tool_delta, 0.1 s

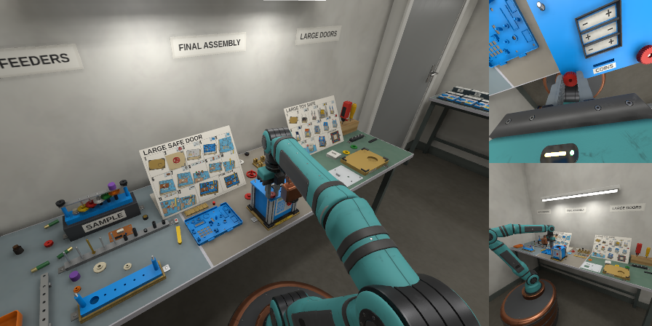R 108 603 685, 0 100 0, 89 0 45, 24. Base. Camera 771, 1 56 83, 100 -1 0

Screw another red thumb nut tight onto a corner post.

R500500501500500501476 B500500500
